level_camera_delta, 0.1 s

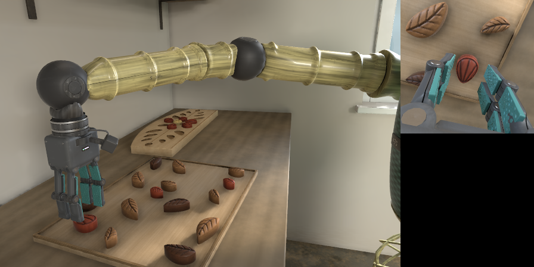R -239 298 532, 0 100 0, -37 0 -93, 48. Base. Camera 362, -1 29 96, 100 2 0

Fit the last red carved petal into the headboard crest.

R500500502 B500500500
